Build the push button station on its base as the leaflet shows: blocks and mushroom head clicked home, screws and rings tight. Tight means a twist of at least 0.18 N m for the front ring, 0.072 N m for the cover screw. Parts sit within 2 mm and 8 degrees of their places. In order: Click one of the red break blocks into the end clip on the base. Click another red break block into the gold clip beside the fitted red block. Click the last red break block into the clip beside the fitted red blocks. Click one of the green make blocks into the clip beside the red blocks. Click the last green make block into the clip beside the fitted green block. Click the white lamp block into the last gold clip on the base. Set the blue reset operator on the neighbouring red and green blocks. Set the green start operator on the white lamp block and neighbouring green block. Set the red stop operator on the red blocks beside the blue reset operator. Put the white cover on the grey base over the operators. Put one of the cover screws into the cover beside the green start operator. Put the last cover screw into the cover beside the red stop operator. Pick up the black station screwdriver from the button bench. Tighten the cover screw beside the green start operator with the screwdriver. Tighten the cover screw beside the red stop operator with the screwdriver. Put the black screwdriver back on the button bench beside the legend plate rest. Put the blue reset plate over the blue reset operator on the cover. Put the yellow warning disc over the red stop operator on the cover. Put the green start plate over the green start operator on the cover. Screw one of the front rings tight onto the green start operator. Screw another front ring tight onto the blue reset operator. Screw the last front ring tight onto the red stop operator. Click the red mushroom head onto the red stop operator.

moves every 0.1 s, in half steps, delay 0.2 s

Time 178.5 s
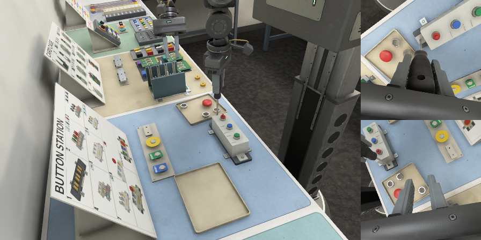C539 R486599455503583444400500493024e482531554 L523617428500600500453500412033e522520374

L498504500500628502500
L498504500500628502500e501480512
L498504500500628502500
L498504500500630502500e503476516
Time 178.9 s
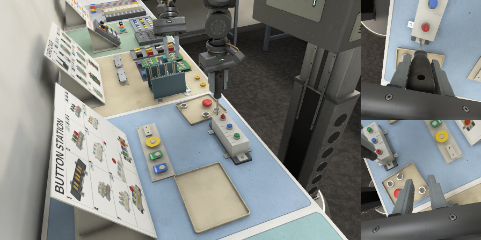C539 R486599455503583444400500493024e482532554 L523617428500600500403500474033e523517375

L498504500500628502500
L498504502500628500500
L498504502500628500500e503480518
L500504502500630502500e503486512
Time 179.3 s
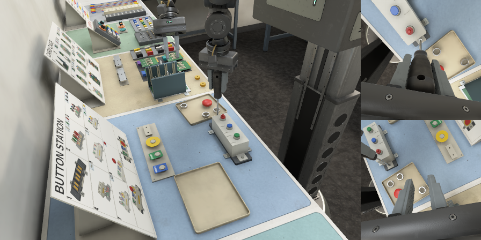C539 R486599455503583444400500493024e482532554 L522617428500600500420500560033e523512378

L500504502502628502500e500502502
L500504502500626502500
L500504502500628500500e498506498
L500504500502628500500
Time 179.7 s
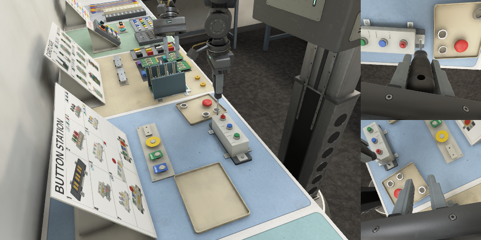C539 R486598455503583444400500493024e482532554 L522617428500600499497501600033e524509380

L500504500502628500500
L500504500502628500500e498508494
L502502502500628502500
L502502500500626500500
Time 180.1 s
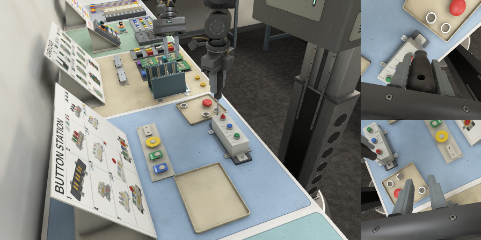C539 R486599455503583444400500493024e482532554 L522617429500600500576500565033e524509381

L502502500500626500500e500506496
L502502500500626500500
L500502498500628500500
L500502498502626500500e497510490
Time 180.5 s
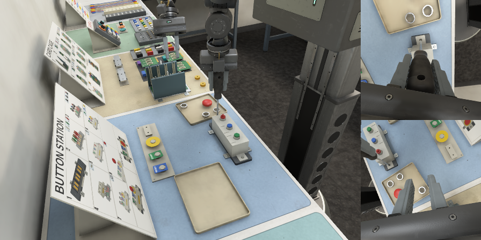C539 R486599455503583444400500493024e482531554 L523617429500600499598500481033e524509381

L500502498500628500500
L500502498500628500500
L500502498500618500500
L500502500500576500500
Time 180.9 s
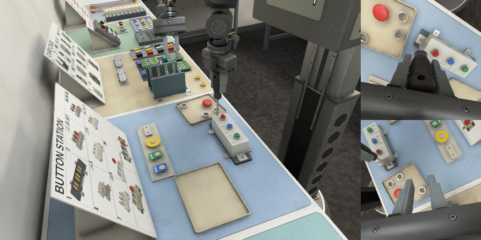C539 R486599455503583444400500493024e482531554 L523617428500600500547500411033e524510380

L500502500500530500500
L500502500500506500500
hold
hold
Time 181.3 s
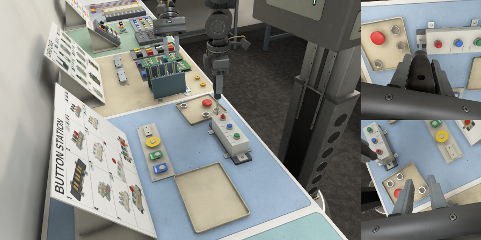C539 R486599455503583444400500493024e482531554 L523617428500600500503500400033e524507382

L500498500500494500500
L500496500500482500500
L500494500500444500500
L500496500500406502500
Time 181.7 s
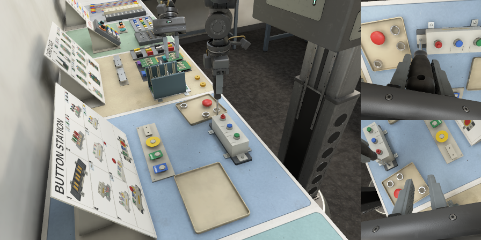C539 R486599455503583444400500493024e482531554 L523617428500600500505500400033e524507382

L500498500500386502500
L500500502500382500500
L500500502502380500500
L500500502502380500500e497518488
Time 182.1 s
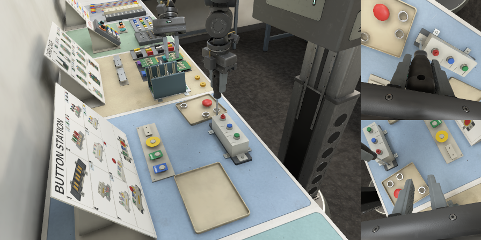C539 R486599455503583444400500493024e482531554 L523616428500600500564500424033e524510380

L500500500500382500500
L498500500500380500500
L500500500500380500500
L500498500500378500500
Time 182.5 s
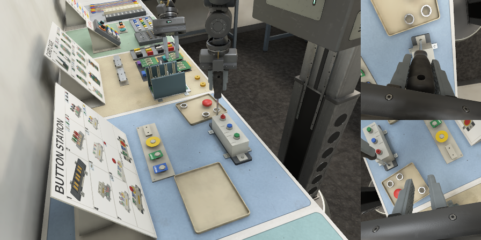C539 R486599455503583444400500493024e482531554 L523616429500600500600500497033e523514377

L500500498500380500500
L498500500500380500500e500514496
L498500498500382500500
L500498498500380500500
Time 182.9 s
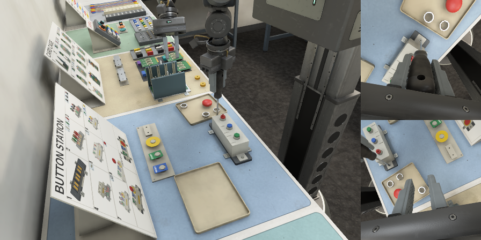C539 R486599455503583444400500493024e482531554 L522616429500600500575500566033e522519375

L500498498500378500500
L500500498500380500500e500510496
L500500498500380500500e500492504
L502500498500380500500
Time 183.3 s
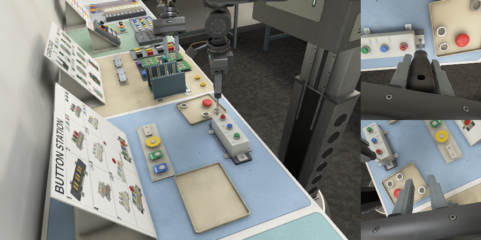C539 R486599455503583444400500493024e482532554 L522616428500600500490500599033e522522373

L502500500500380500500e500506500
L502500500500380500500e500498502
L502498498500378500500e500490502
L502500498500388500500
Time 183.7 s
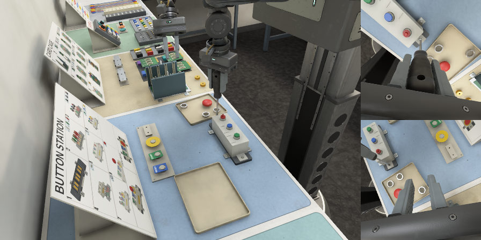C539 R486599455503583444400500493024e482532554 L522617428500600500425500566033e522523373

L502506500500428500500
L500508500500478500500
L498506500500542500500e500492504
L498504500500592500500
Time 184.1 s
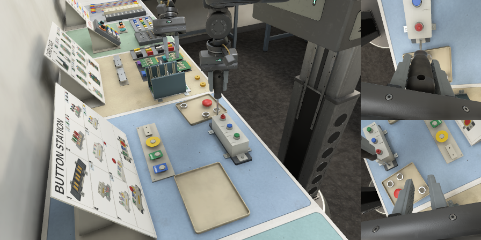C539 R486599455503583444400500493024e482531554 L523617428500600500400500498033e522523373

L498504500500616500500
L498504500500622502500
L498504500500624502500
L500504502500624502500
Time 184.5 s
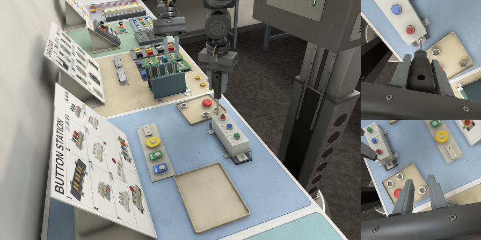C539 R486599455503583444400500493024e482532554 L522617428500600500417500556033e522521374

L500504502500624500500
L500504502500624500500
L500504502500624500500
L500504500502624500500
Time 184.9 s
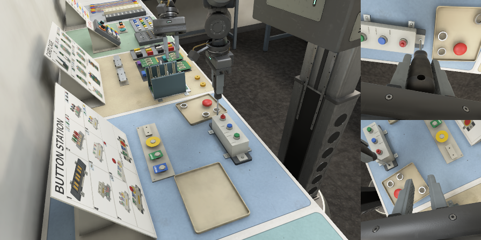C539 R486599455503583444400500493024e482532554 L522617428500600500488501599033e523518376

L500504500502624500500
L502504500502622502500
L502504502500624502500e503478518
L502504502500622500500
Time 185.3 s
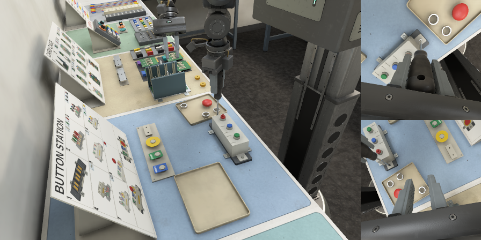C539 R486599455503583444400500493024e482532554 L522617429500600500568500574033e523514377

L500504500500624500500
L500504500500624500500e500500500
L500504500500624500500
L502504498502624500500
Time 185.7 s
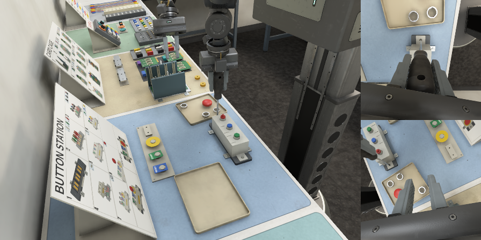C539 R486599455503583444400500493024e482532554 L523617429500600499600500498033e524510380

L502504498502624500500e500496498
L500504498500622500500
L500504500500624500500
L500504498500618500500
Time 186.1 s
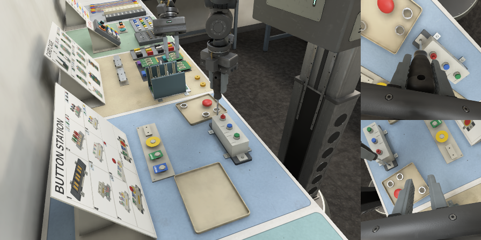C539 R486598455503583444400500493024e482532554 L523617428500600500564500423033e524509380

L500504500500578500500
L500504500
hold
hold
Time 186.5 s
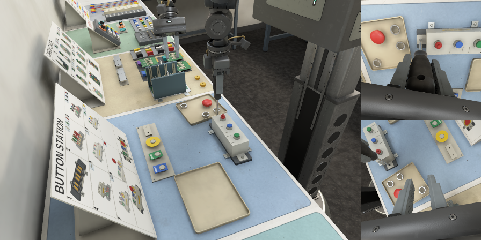C539 R486599455503583444400500493024e482531554 L523617428500600500504500400033e524507382

L500500500500498500500
L500496500500486500500
L500494500500448500500
L500496500500406500500
L500498500500386502500
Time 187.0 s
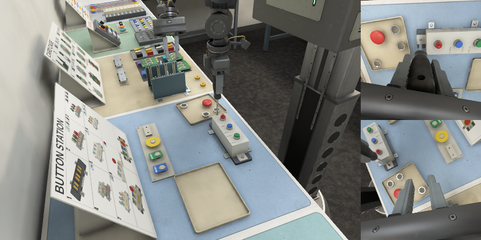C539 R486599455503583444400500493024e482531554 L523617428500600499505499400033e524506383

L500500500500380502500e495520488
L500500502502380500500
L500500502502380500500
L498500500500382500500e497518492
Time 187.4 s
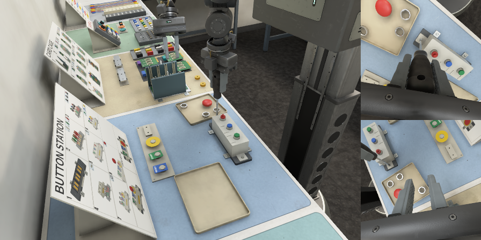C539 R486599455503583444400500493024e482531554 L523617428500600499572500431033e524510380

L498500500500380500500
L498498500500380500500
L500498500500380500500
L500500500500380500500
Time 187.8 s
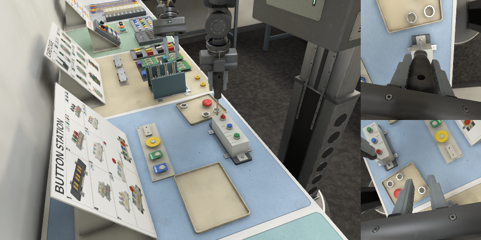C539 R486599455503583445400500494024e482531554 L523617429500600500600500498033e523514377

L500500498500378500500e500514494
L500500498500380500500
L500500498500382500500
L500500500500380500500
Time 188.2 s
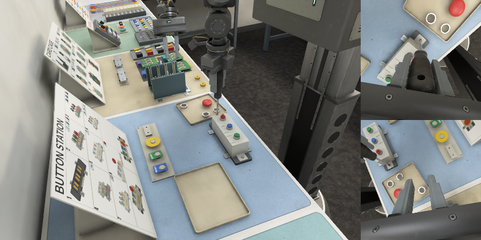C539 R486599455503583444400500493024e482532554 L522617429500600500559500581033e523518375

L500500498500380500500
L500500498500380500500
L502500498500378500500e500494502
L502500498500380500500e500486502
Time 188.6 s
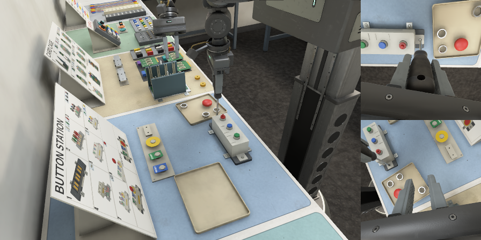C539 R486599455503583444400500493024e482532554 L522617428500600500479500598033e522522373

L502498500500382500500
L502500500500380500500
L502500500500386500500
L500504498500426500500
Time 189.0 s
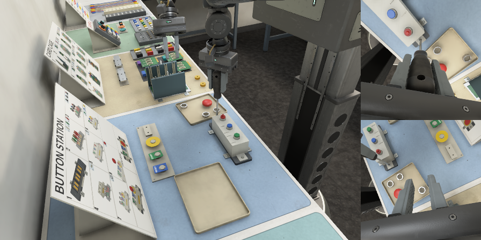C539 R486599455503583444400500493024e482531554 L522617428500600500419500558033e522523373

L500508500500478500500
L498506500500542500500
L498506500500590500500
L498506500500616500500
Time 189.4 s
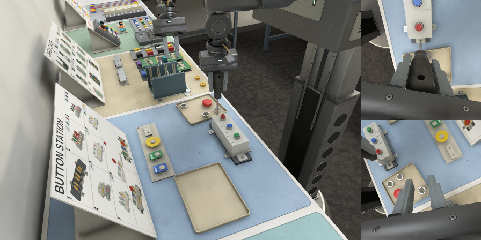C539 R486599455503583445400500493024e482531554 L522617428500600500400500499033e522526372

L498504500500624500500
L500504500500624502500
L500504502500624502500
L500504502500622502500
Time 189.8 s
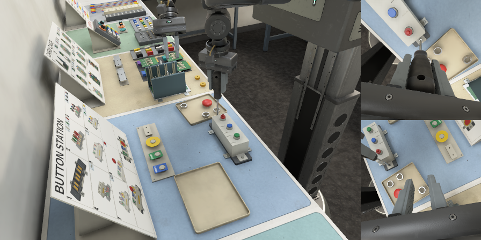C539 R486599455503583444400500493024e482531554 L522617428500600500424501565033e522524373

L498504502500622500500
L498504500500622500500e501480510
L500504500500624500500
L502504500502624500500
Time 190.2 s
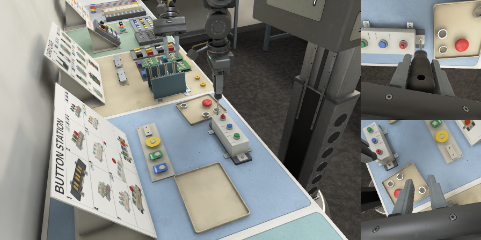C539 R486599455503583444400500493024e482531554 L522617428500600499499501600033e522520375

L502504502500624500500
L502504500500624500500e503478512
L502504500500622500500
L502504500500622500500
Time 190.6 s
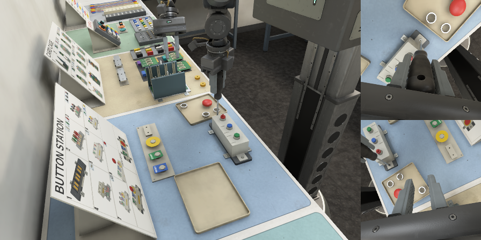C539 R486599455503583444400500494024e482531554 L522617429500600500568500574033e523516377

L502504500500622500500e503478514
L500504498500624500500
L500504498500622500500
L500504498500622500500e502490506
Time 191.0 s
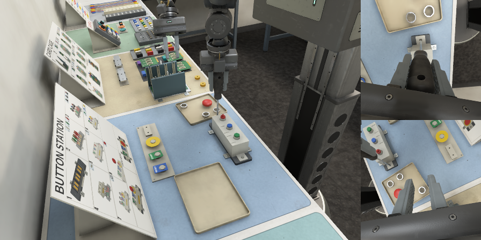C539 R486599455503583444400500493024e482531554 L523617429500600499599500486033e523511380

L500504498500624500500
L500504498500624500500
L500504498500614500500
L500504500500576500500
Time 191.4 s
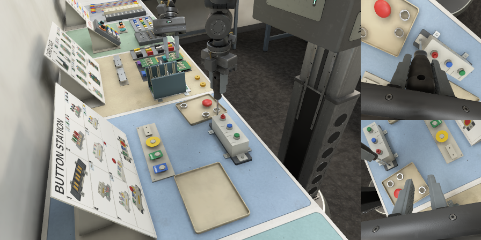C539 R486599455503583444400500493024e482532554 L523617428500600500555500416033e524508381

L500504500
L500504500500508500500
hold
hold
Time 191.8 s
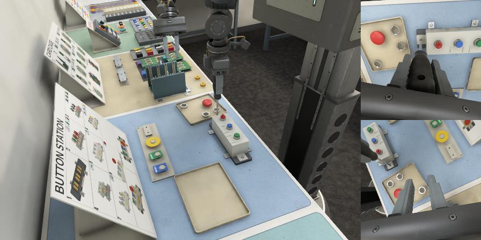C539 R486599455503583444400500493024e482531554 L523617428500600499504499400033e525506383

L500500498502496500500
L500496500502484500500
L500494500500446500500
L500496502500406500500
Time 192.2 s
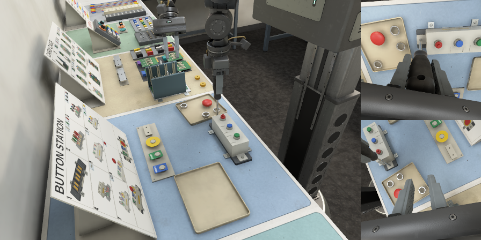C539 R486599455503583444400500493024e482532554 L523617428500600500504500400033e525506383

L500498502500386502500
L500500502500382500500e495518488
L500500500500380500500
L500500500500380500500
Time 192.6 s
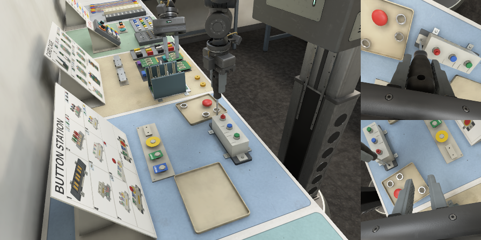C539 R486599455503583444400500493024e482531554 L523617429500600500547500412033e524509381

L500500500500380500500
L498498500500380500500e497518490
L498500500500380500500
L498500500500378500500
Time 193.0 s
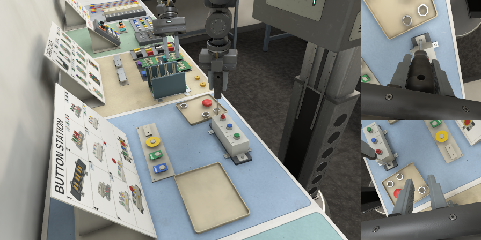C539 R486599455503583444400500493024e482531554 L523617429500600500599500487033e523513378

L500500500500380500500e497520492
L500498498500380500500
L500500498500380500500
L500500500500380500500
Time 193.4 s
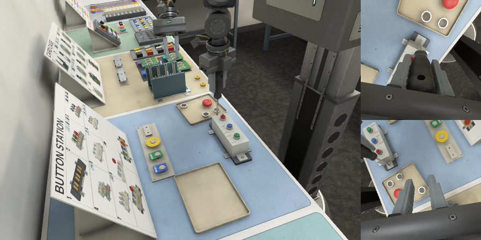C539 R486599455503583444400500493024e482531554 L522617429500600500575500566033e523517376

L500500498498380500500e498514494
L500500498500380500500
L500500498500380500500
L502500498500380500500e500510494
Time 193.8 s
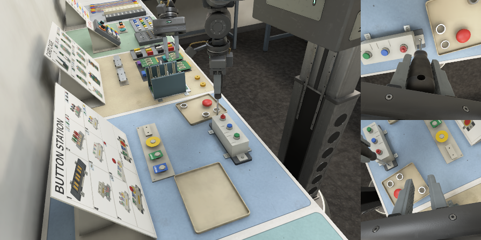C539 R486599455503583445400500493024e482531554 L522617428500600500500500600033e522521374

L502498500500380500500e500488502
L502500500500380500500
L502498500500380500500
L502500498500388500500
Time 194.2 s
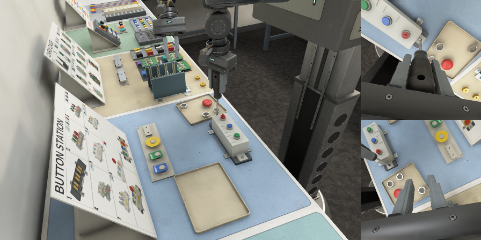C539 R486599455503583445400500493024e482531554 L522617428500600500425500566033e522523373

L500504498500428500500
L500508500500478500500
L500506500500542500500
L498506500500592500500
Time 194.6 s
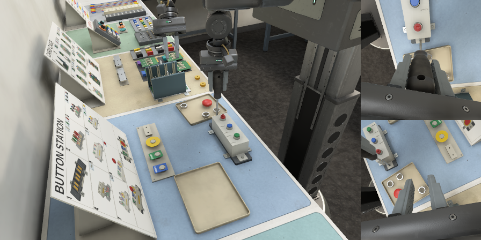C539 R486599455503583444400500493024e482531554 L522617428500600500400500503033e522526372

L498506500500616500500
L498506502500624500500
L498504502500624502500
L500504502500624502500
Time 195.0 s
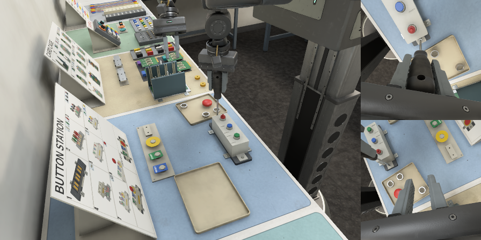C539 R486599455503583444400500493024e482531554 L522617428500600500412500547033e522524373

L500504502500624502500
L500504502500622500500e503476512
L500504502500622500500
L500504500502622500500
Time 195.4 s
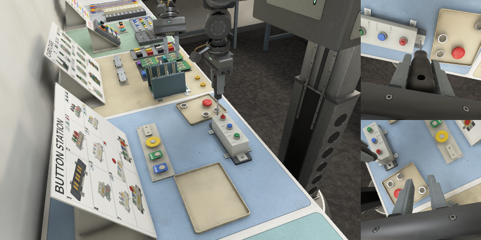C539 R486599455503583444400500493024e482531554 L522617428500600500478500598033e522521375

L500504500502622500500
L502504500500624500500
L502504502500624502500e501478516
L502504500500624500500
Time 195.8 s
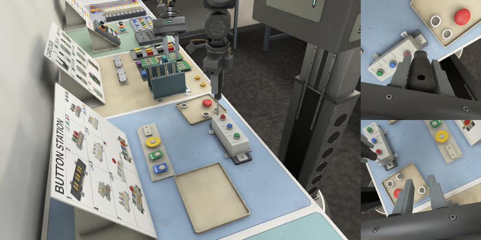C539 R486598455503583444400500493024e482532554 L522618429500600500559500581033e523516376

L500504500500624500500
L500504500500624500500
L500504498500624500500
L502504498502624500500
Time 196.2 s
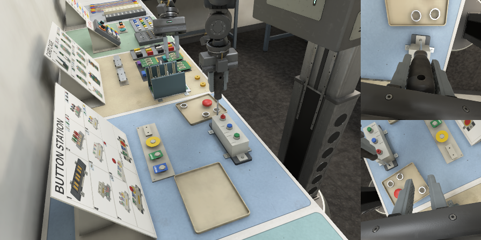C539 R486599455503583444400500493024e482531554 L523618429500600499600500508033e523512379

L502504498502622500500e500506494
L500504500500622500500e498512494
L500504498500622500500
L500504498500614500500
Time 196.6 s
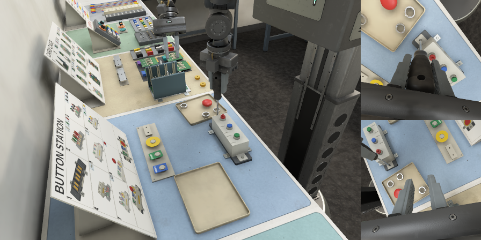C539 R486599455503583444400500493024e482531554 L523618428500600500571500429033e524510380

L500504498500574500500
L500504500500532500500
hold
hold
